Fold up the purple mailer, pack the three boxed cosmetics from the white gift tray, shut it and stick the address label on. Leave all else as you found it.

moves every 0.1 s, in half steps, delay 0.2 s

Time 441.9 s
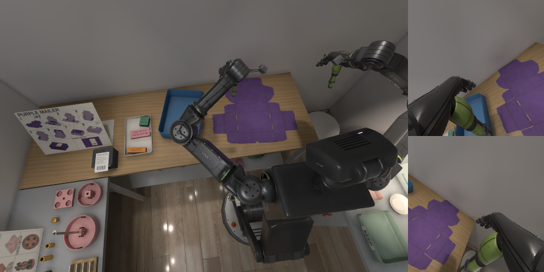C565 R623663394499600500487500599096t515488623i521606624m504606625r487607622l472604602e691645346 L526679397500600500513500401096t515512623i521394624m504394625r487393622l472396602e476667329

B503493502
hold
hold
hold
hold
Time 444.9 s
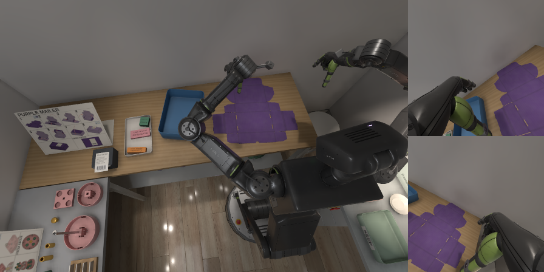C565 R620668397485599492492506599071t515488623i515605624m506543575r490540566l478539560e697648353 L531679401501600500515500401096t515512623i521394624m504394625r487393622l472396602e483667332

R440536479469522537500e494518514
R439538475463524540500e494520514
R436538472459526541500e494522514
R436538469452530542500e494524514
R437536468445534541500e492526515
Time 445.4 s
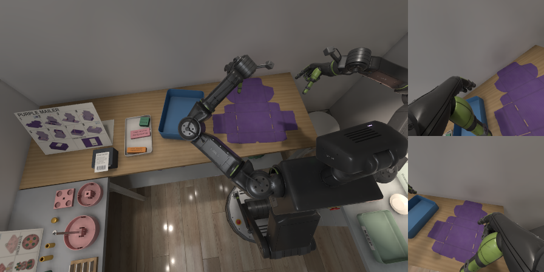C565 R601679392448581473504533594071t515488623i515605624m506543575r490540566l478539560e696652356 L531679401501600500515500401096t515512623i521394624m504394625r487393622l472396602e483667332

R439532467439538540500e492530515
R442532467432542539500e490530515
R447530467427544536500e492528512
R452528469420546534500e492530512
R456530473414548531500e491536514
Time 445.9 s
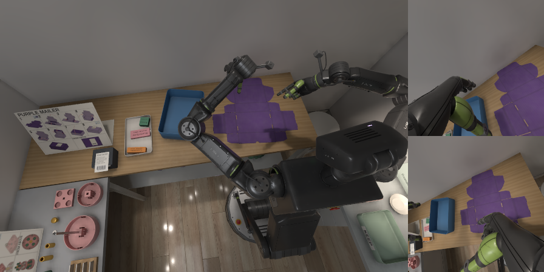C565 R582687383413536466509579560071t515488623i515605624m506543575r490540566l478539560e694659360 L531679401501600500515500401096t515512623i521394624m504394625r487393622l472396602e483667332

R460532475408548528500e492536512
R465530478406548525500e494540511
R468528486399550526500e491542511
R468524497391552530500e491548511
R473520512390554534500e490556510
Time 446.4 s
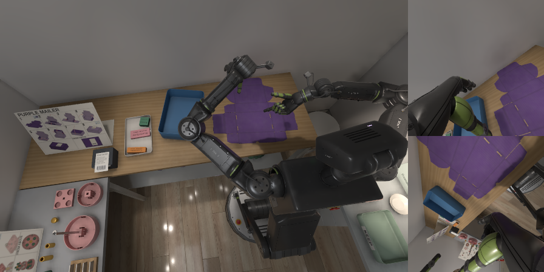C565 R571693377400495494495599489071t515488623i515605624m506543575r490540566l478539560e692668363 L531679401501600500515500401096t515512623i521394624m504394625r487393622l472396602e483667332

R481524523393556534500e494558505
R490532531395556535500
R499542534397554533500
R507552534400554530500e492554500
R516564532404554529500e494552497
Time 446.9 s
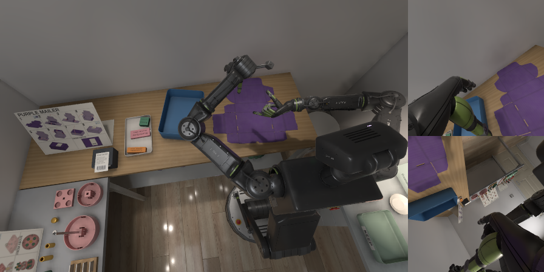C565 R564701384420495560442531425071t515488623i515605624m506543575r490540566l478539560e689681366 L531679401501600500515500401096t515512623i521394624m504394625r487393622l472396602e483667332

R522572526408554528500e493550496
R529578519413554527500e495546494
R534582512418552524500e495546491
R537584504427552522500e495544491
R540582499433552519500e493536493
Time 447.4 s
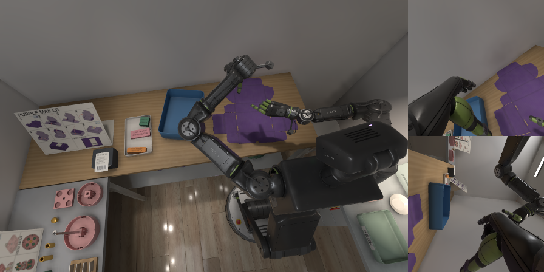C565 R569722393453544576415456472071t515488623i515605624m506543575r490540566l478539560e688694365 L531679401501600500515500401096t515512623i521394624m504394625r487393622l472396602e483667332

R540580490439548516500e495534491
R539574486447546514500e495532491
R539566483453544511500e495530491
R537560482459540508500e495526491
R535552479467536506500e493522493
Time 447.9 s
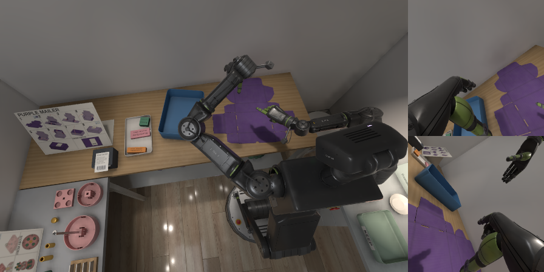C565 R581746391473579554428446543071t515488623i515605624m506543575r490540566l478539560e687705362 L531679401501600500515500401096t515512623i521394624m504394625r487393622l472396602e483667332

R530544480473530503500e496518493
R527536483477526502500e497516494
R522528485484522501500e497512497
R517520486489516500500
R510512490492510500500
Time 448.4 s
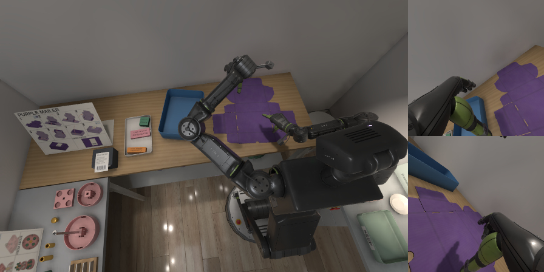C565 R589759386481591536448460576071t515488623i515605624m506543575r490540566l478539560e686711360 L531679401501600500515500401096t515512623i521394624m504394625r487393622l472396602e483667332

R506504495
hold
hold
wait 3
R500496497
hold
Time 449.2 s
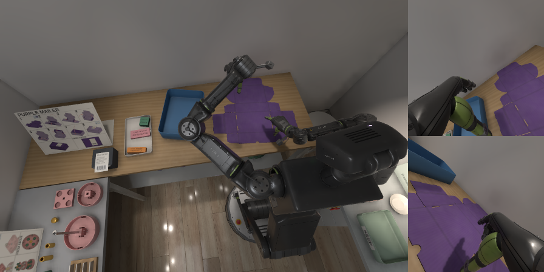C565 R592764384485594530457466584071t515488623i515605624m506543575r490540566l478539560e686713359 L531679401501600500515500401096t515512623i521394624m504394625r487393622l472396602e483667332

R501496499
hold
hold
Rt500505501i500491501 L518546502500528500500t500496501i500504501m500504500r500505500l500503502
Rt500512501i500484500 L534596507500556500500t500493502m500502500
Rt500514501i500485497 L536616510500566500500t500497501m500504500r500503500
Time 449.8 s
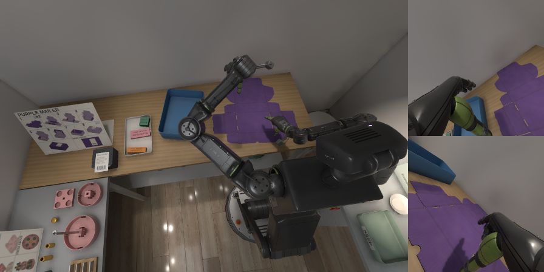C565 R592763384485594530457466584071t515488623i515605624m506543575r490540566l478539560e686712359 L531679401501600500515500401096t515512623i521394624m504394625r487393622l472396602e483667332

Rt500512498i500490493 L538614508500568500500m500502500
Rt500510492i500495493 L539614507500568500500
Rt500506493 L541614509501566499500e506558500
Rt500503494 L541614509501566499500e514556506
L538612508501566499500e526554519
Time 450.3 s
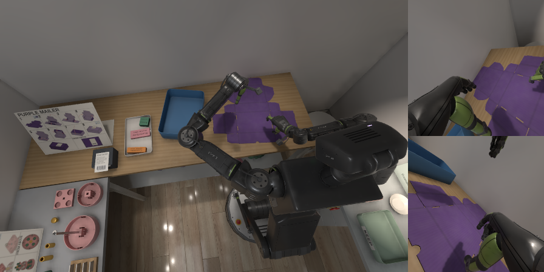C565 R592763384485594530457466584041t515508620i515584618m506543575r490540566l478539560e686712359 L541711404500600499452499412095t515508624i521398625m504398625r488398622l472399604e481684330

Rt498500499 L539614510500566500500
Rt500500499 L539612510500566500500
Rt500500499 L539610507501566499500
L537604507501562499500
L523562504501538499500
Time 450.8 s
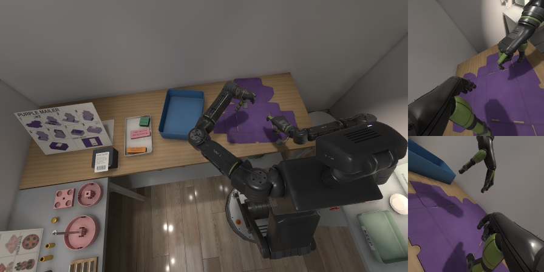C565 R592763384485594530457466584039t515509616i515584617m506543575r490540566l478539560e686713359 L551742407500600499410499457095t515508624i521398625m504398625r488398622l472399604e489699336

L508518500503514500500
L500498497
hold
hold
hold
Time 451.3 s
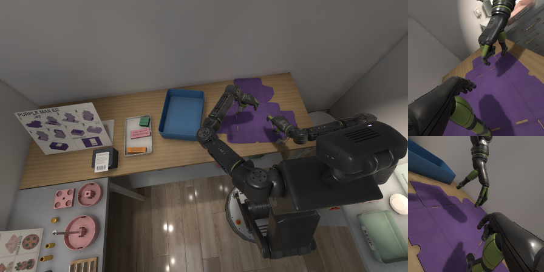C565 R593763384485594530457466584039t515509615i515584617m506543575r490540566l478539560e686713359 L555754408500600500402500479095t515508624i521398625m504398625r488398622l472399604e497706340

L499496499
hold
hold
hold
R492502486501500501500 L508536500504500502500
R484508474504500502500 L513576502508500503500
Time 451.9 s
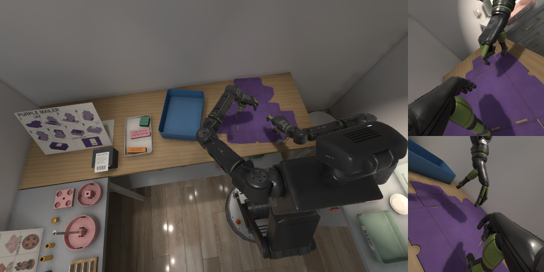C565 R593763384485594530457466584039t515509615i515584617m506543575r490540566l478539560e686713359 L555754408500600500402500479095t515508624i521398625m504398625r488398622l472399604e497706340

R480512470504500502500 L514596500507500502500
R481512471504500502500 L510588499e523534495
R483512470504500502500 L506564497
R483510470504500502500 L501538499
R481510471503498503500e477518496 L501526499
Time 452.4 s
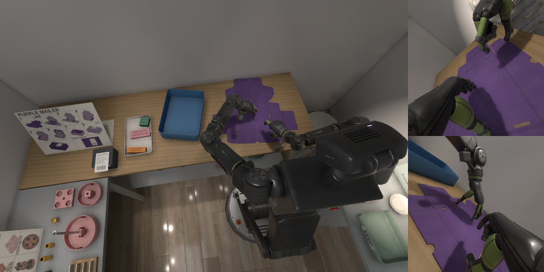C565 R588766378483593533458463583039t515509615i515584617m506543575r490540566l478539560e682718358 L557774409499600504402500479095t515508624i521398625m504398625r488398622l472399604e502714339

R481512471503498503500e476516498 L500524497
R481512471504500502500 L499518496
R483512473504500502500
R481512474 L499516496
R482510475503500503500 Lm499499501
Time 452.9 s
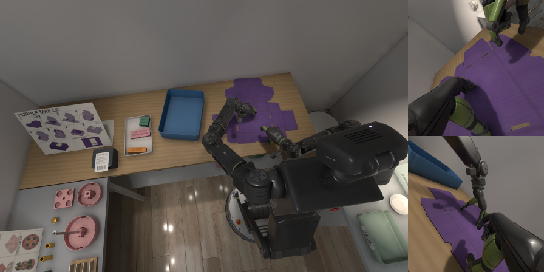C565 R583769370481591536458460581039t515509615i515584617m506543575r490540566l478539560e675724357 L558778409500600506402502479095t515508624i521398625m504399624r488398622l472399604e504717338

R491506484 Lm499498502
hold
Lt500499500
hold
hold
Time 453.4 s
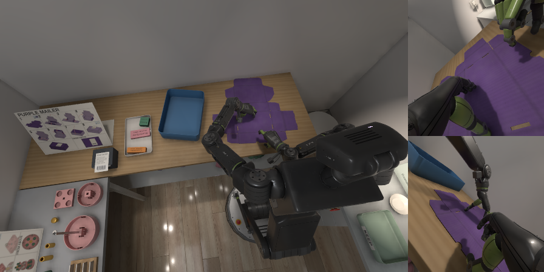C565 R580771366480590537458457580039t515509615i515584617m506543575r490540566l478539560e671728354 L558778409501600506402502479095t515509624i521399625m504399625r488398622l472399604e504717339

Lm499497501
R501500501
Lt500498501
Lm498496502
hold
hold
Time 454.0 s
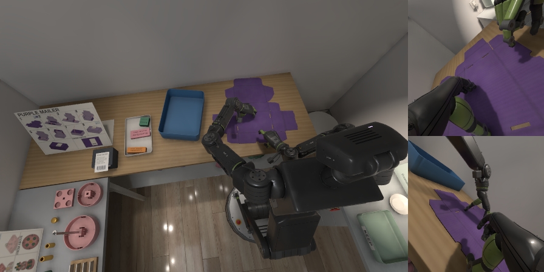C565 R580771366480591537458457580039t515509615i515584617m506543575r490540566l478539560e672728354 L558778409501600506402502479095t515509624i521398625m504399625r488398622l472399604e504717338

hold
R497514508 L499524496m498495500
R494526517 L499528496
R495524513e493500501
R498518504500498500500
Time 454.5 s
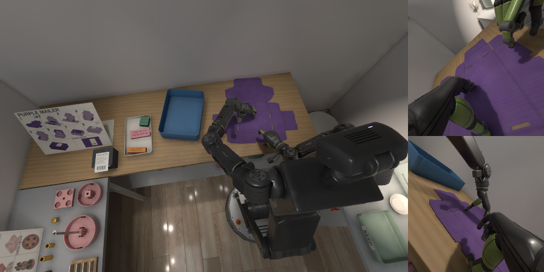C565 R580772366480590537458457580039t515509615i515584617m506543575r490540566l478539560e671728354 L558778409501600506402503479094t515508624i521398625m504399626r488398622l472399604e504717338

R501514501 Lt501498501m498494501
R503514503 L499526496497498506500
R499508517
R499504531
R500502538t500499501
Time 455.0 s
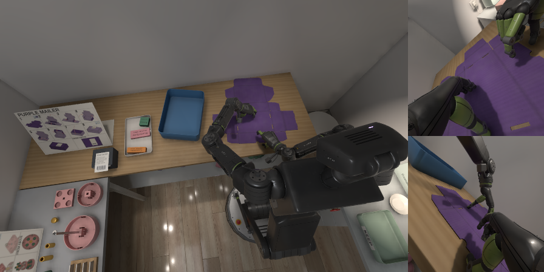C565 R579778368480590538458457580039t515510615i515584617m506543575r490540566l478539560e671729354 L558778409501600507402503478095t515508624i521398625m504399625r488398622l472399604e504717338

R503502538 Lm498494500
R502504534
R502506523503502500500 Lt504498501m501500501
Rt497504500 Lt503495502i500502501m503500501
Rt496505500 Lt503491502i500504501m503503501
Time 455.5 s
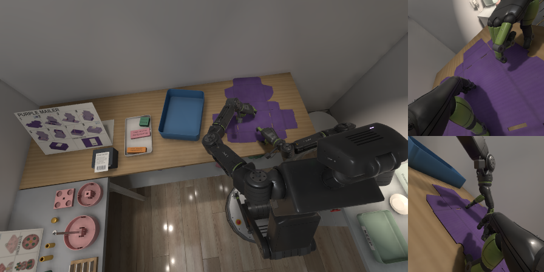C565 R578777373480591536457459580042t517507615i515584617m506543575r490540566l478539560e672727355 L558778410501600508403502478096t512509624i521398625m501393625r488398622l472399604e504717338

R501506516t496505500 Lt503491502i500505501m503504501
R502498514t495506500e497496506 Lt503490503
R501490513t495506499
R501482513t494506499 Lt503492502i500503501
R501474516t494507498
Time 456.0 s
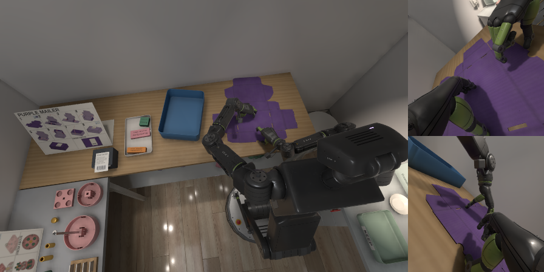C565 R579777374480591535458459581042t517507616i515584617m506543575r490540566l478539560e671726356 L558778410500600507403502477096t512509624i521399625m501393625r488398622l472399604e504717338

R501470518t494508498
R502468523t494509497
R502466528 Lt502493502
R500464533t494509496e502474517 Li500502501
R500464538 Lt503494502
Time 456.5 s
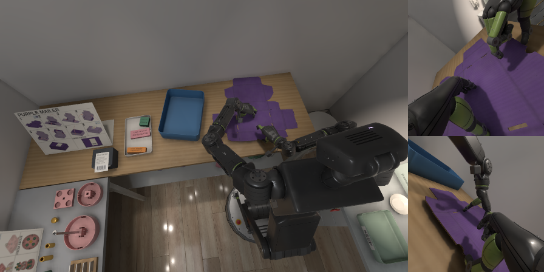C565 R578772375480591536458459581042t517507617i515584617m506543575r490540566l478539560e672725357 L558778410500600507403502477096t512508624i521399626m502392625r488398622l472399604e504717338

R502470531t494509497 Lt503493502i500503501
R505490485504506499500 Lt503490502i500504501m502505501
R508514438503512500500e478540479 Lt502487503i500505501
R506544439501512501500t498502499e476548471 Lt502486503i499505501m502505501
R505566473501512499500t503495502e481542471 Lt502487503
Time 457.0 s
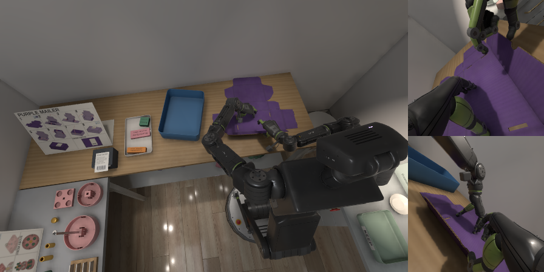C565 R579765377481591537459458581035t512514614i515585617m506543575r490540566l478539560e672722359 L558778410500600507403502477096t513509624i521400626m502393624r488398622l472399604e504717338

R501554499501508499500t505494502e489524483 Lt502489502i500505501
R500524514t504495502 Lt502490502i500504501m502504501
R499506537 Lt502491502
R500498552 Lt502492502i500503501
R499496537 Lt502493502
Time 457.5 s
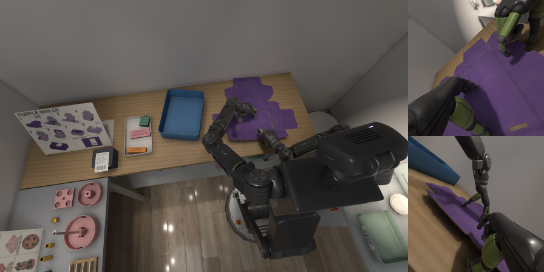C565 R580776371484590540466457584038t515511615i515585617m506543575r490540566l478539560e668730354 L558778410500600507403502477096t513508624i521399626m503393624r488398622l472399604e504717339

Lt502494501i500502500m501503501
Lt502495501
Lt502494501
Lt502495502
Lt502496502i500501501
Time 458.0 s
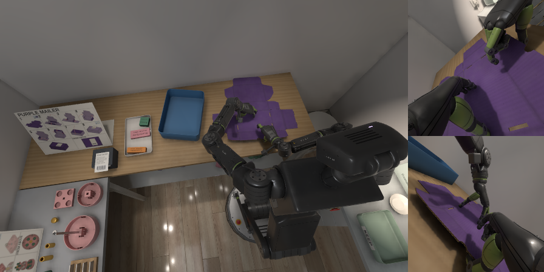C565 R579776378484590540466457584040t515509616i515585617m506543575r490540566l478539560e668728356 L558778410500600507403502477096t513509624i521399625m503393624r488398622l472399604e504717339

hold
R500500500 Lt502497501
Lt502494502i500502501m502504502
Lt502490503i500504501m502505502
Lt502488503i500505501
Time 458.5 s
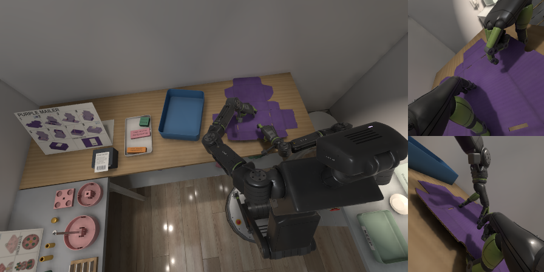C565 R579777378484590540466457584040t515509616i515585617m506543575r490540566l478539560e668728356 L558779410500600507403502477096t513509624i521399626m502393624r488398622l472399604e504717338

hold
R500492506493494498500 Lt502490502i499504501
R502480514486484494500e519458526
R515468525486482494500 Lt502491502
R535458538
R551458548497496500500 Lt502491502i500503501
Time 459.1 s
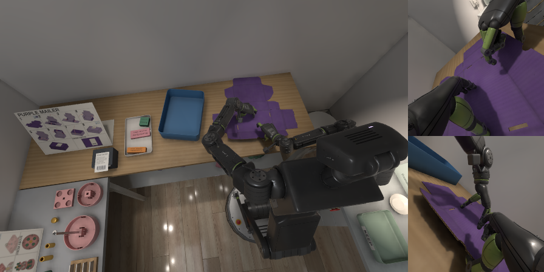C565 R579774380484593533459463584040t517508616i515585617m506543575r490540566l478539560e670724358 L558778410500600507403502477096t513508624i521400626m503393625r488398622l472399604e504717338

R555464559t496503499 Lt502492502
R546480570e542456504
R525498580t494504499e517468509 Lt502491502
R509522580t494504499e497488508 Lt502490502i500504501
R502544572t493504499e484508504
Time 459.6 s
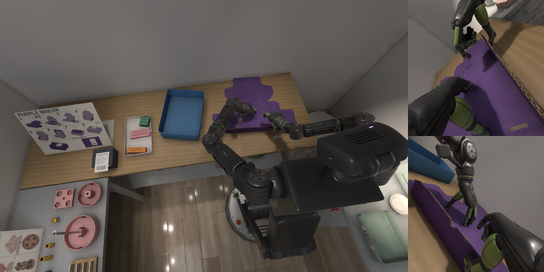C565 R590767393483594530456466583041t518508616i515585617m506543575r490540566l478539560e683712360 L558778410500600507403502477096t513508624i521400626m502393625r488398622l472399604e504717338

R501544551e484514501
R506532533t495506499 Lm502505501
R508514517
R509488495 Lt504493502i501503501
R507472466t494506499 Lt504494502i501502500
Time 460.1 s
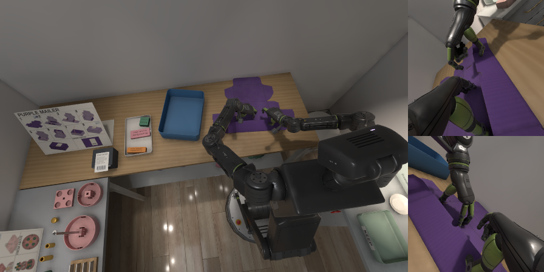C565 R590771402484595528456468584042t516507615i515585617m506543575r490540566l478539560e681710362 L558778409500600508403502477095t510507624i520400626m502393625r488398622l472399604e504717338

R504474436e513504491 Lt503494502i500501500m500503501
R520496427501502499500e520510484
R552524438497504497500t501500501e541512470 Lt501492502i499500500m500503501
R579544462494506497500t502498501e561506460 Lt502491502i500501500m500504501
R594550486492506497500t504496501e567494457 Lt502490502i500502500
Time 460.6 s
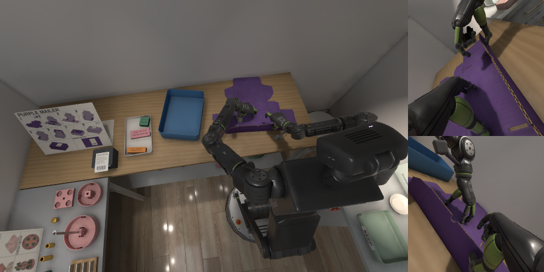C565 R592767391484594530457467584035t510513614i515585617m506543575r490540566l478539560e685711360 L558778410501600507402502478095t513508624i521402627m504394624r488398622l472399604e504717339

R574532515494498497500e558480468
R535502544501484501500e537468487
R498478559507466504500t501499500e520460504 Li500503500r500506500l500504502
R471472557512450508500e508462512 Lt502490502i500502500m500503501
R450472546512442510500 Lt502491502i500502499
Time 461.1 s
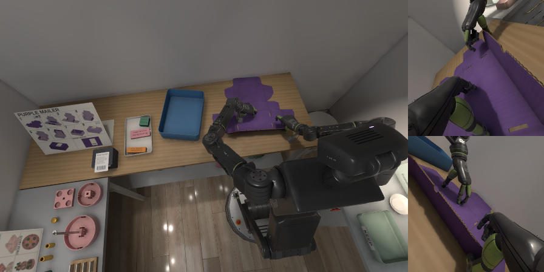C565 R610775392484595526452469582040t515509615i515585617m506543575r490540566l478539560e700708352 L558778410500600507403502478095t513508624i521403627m504395624r488398622l472399604e504717338

R438476530511440512500 Lt502492502
R429480514512442516500 Li500502500m500502501
R428486496512444522500 Lt502494502
R433492475512446527500t500502500 Lt502495501i500502500
R443498460510448531500 Lt502497501i500499500r500494500l500496498
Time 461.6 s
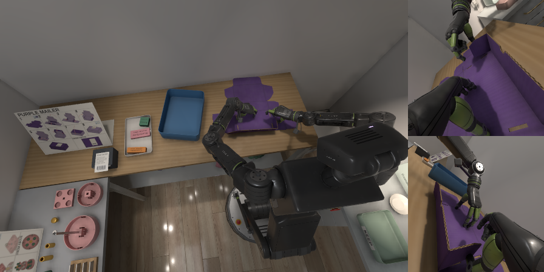C565 R595769400460589522422454543040t515508615i515585617m506543575r490540566l478539560e697703356 L558778410501600507402502478095t513508624i521401625m504395625r488403622l472403606e504717338

R458506449509458530500 Lt502498501
R467512438505474523500 Lm500501501
R475512447502488514500 Li500499500
R487504471 Lt502497501m500502501
R496500498499506496500 Lt502496501i500501500
